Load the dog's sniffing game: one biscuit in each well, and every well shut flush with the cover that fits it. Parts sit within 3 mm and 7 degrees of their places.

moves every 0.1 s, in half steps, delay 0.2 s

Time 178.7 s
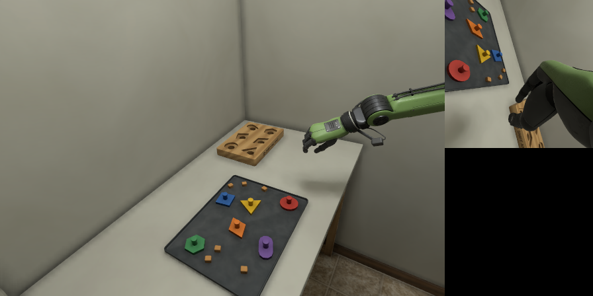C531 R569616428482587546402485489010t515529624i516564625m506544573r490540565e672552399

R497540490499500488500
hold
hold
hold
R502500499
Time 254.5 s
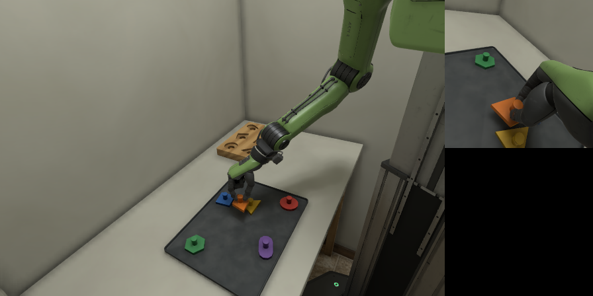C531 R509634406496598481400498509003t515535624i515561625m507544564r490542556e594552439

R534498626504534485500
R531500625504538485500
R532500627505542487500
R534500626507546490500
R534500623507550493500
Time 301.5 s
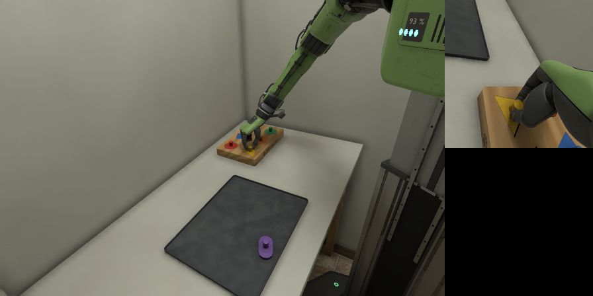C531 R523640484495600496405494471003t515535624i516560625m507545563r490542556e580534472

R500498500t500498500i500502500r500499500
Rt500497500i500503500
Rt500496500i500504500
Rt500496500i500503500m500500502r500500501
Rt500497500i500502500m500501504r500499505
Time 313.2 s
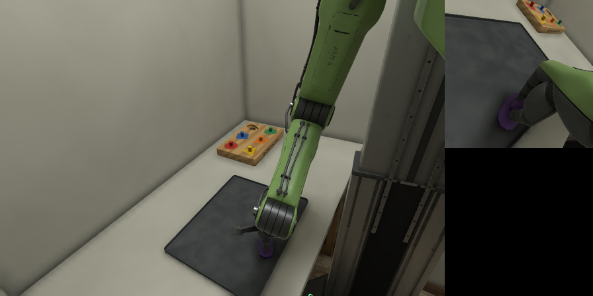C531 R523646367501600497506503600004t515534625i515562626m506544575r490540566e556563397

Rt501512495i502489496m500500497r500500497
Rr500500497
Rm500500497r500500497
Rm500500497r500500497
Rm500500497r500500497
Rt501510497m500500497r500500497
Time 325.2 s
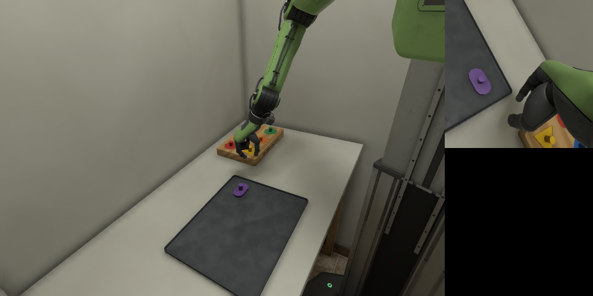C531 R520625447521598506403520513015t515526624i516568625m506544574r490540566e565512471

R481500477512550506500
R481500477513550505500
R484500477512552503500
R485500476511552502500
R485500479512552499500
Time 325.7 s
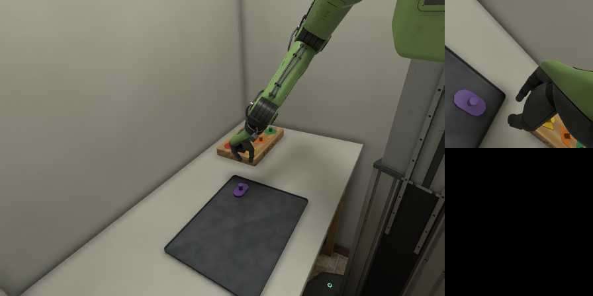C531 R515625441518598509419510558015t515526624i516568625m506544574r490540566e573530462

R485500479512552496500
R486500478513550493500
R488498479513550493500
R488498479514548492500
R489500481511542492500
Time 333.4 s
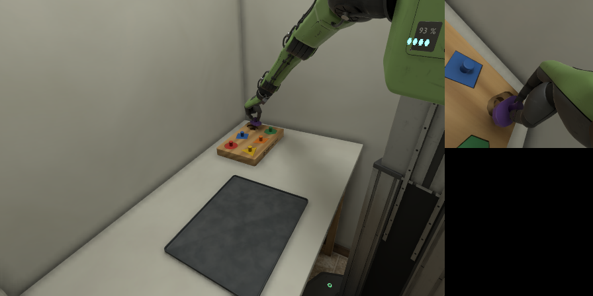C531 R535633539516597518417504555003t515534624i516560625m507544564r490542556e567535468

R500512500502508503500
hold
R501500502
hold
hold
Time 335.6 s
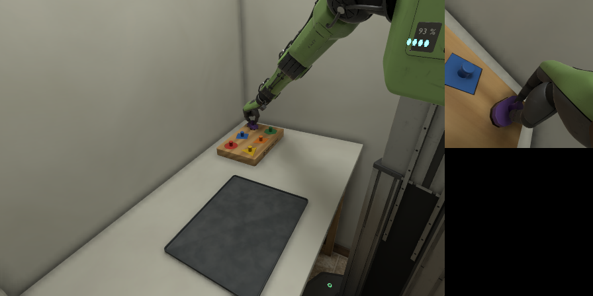C531 R531637539510597523416496555004t516534624i516560625m507545563r490543555e560548459

R499512496508500497500
R501512494506500498500
R503512493504500499500
R504506495503500498500
hold
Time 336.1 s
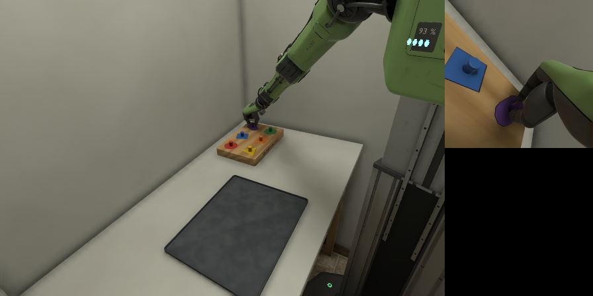C531 R531640539513595528417495555004t516534624i516560625m507545563r490543555e558551457

Rt502508498i502488497
hold
hold
R500498500498500501500t501506498i501493497
Rt500502499i500499499
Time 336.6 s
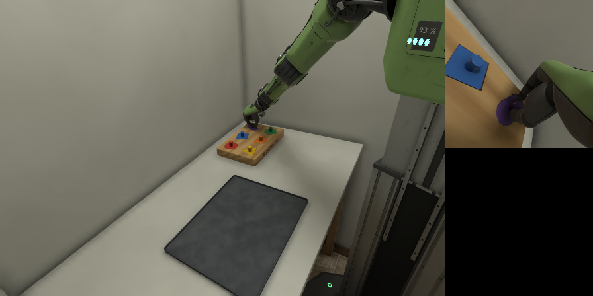C531 R532640538514594530417495555003t515535624i516561626m507545563r490543555e556552455

R501498502t500499500i500502500
Rt500498500i500503500
Rt500497500i499503500
R498498501t500495500i499505500m500500501r500499501
Rt500495500m500499505r500498505
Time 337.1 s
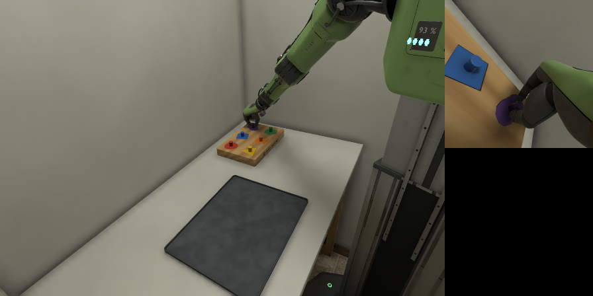C531 R532640538514595529417495555006t515533624i516563625m507545563r490543555e557552456

Rm500499504r500497506
R500496500498498501500t500497500m500499507r500498507
R501486502495492503500m500500504r500499505
R501472502489486505500m499501504r500500504
R501456502482478506500m499500502
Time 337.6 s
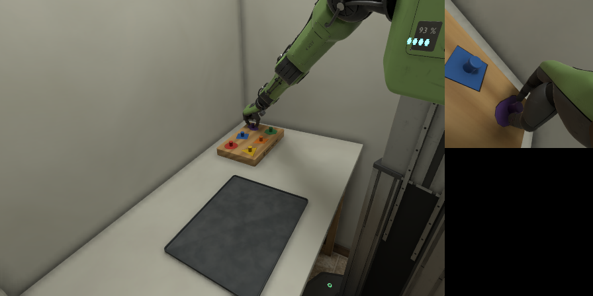C531 R532640538514595529416495554014t515527624i515568625m507544568r490540562e557551456

R502442499478470504500t500492501i500507500m500500502
R502430489476464500500t500484501i500516500m500500502
R500428476472460495500t500485500m500500502
R500434463473458493500
R502446452473456493500m500500501
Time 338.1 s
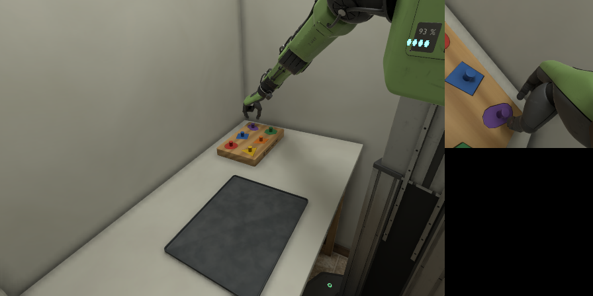C531 R532627538506599515406500534027t515518625i515576626m506544572r490540566e561543463

R504458440473456493500
R507472431471458494500
R512482420469460495500
R519492410466462497500
R529498403463464500500
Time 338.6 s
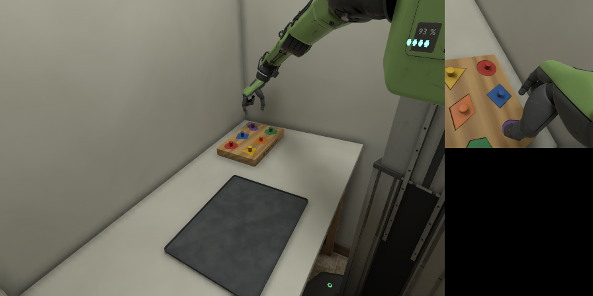C531 R533614523511599492401510493040t515509624i515584626m506544574r490540566e563532469

R537502397461466504500
R546504393457470506500
R549504396459476508500
R547506407464482508500
R541510424471490508500
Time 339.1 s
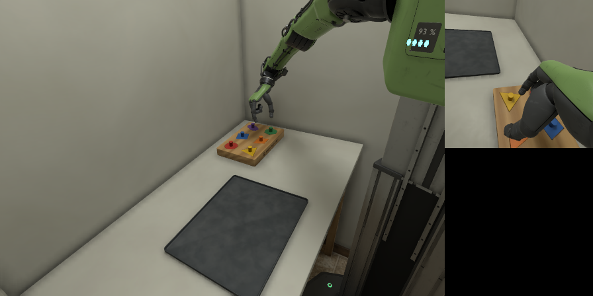C531 R543613493517590460410498456040t515509624i515584626m506544574r490540566e569529471

R534512444481496508500
R522510465490498507500
R508506484495500503500
hold
hold
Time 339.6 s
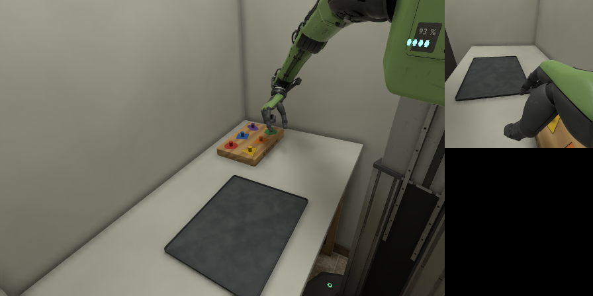C531 R551615477515582445414483451040t515509624i515584626m506544574r490540566e575532470

hold
hold
hold
hold
hold
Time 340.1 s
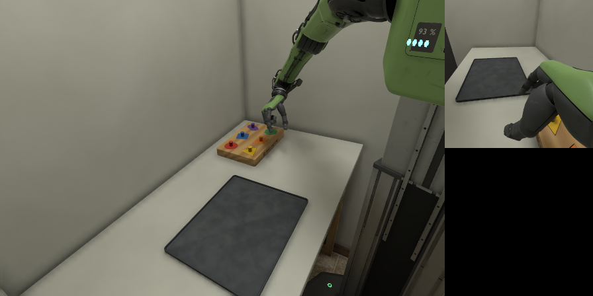C531 R551615477514582444414482452040t515509624i515584626m506544574r490540566e575532470

hold
hold
hold
hold
hold
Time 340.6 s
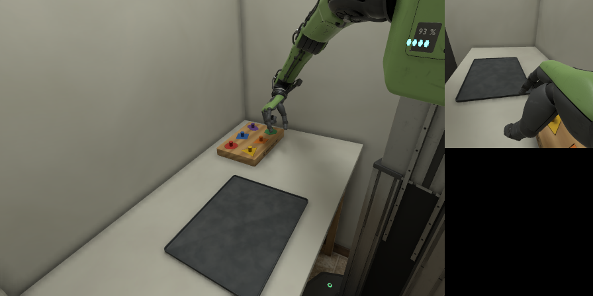C531 R551615477514582444414482452040t515509624i515584626m506544574r490540566e575532470

done
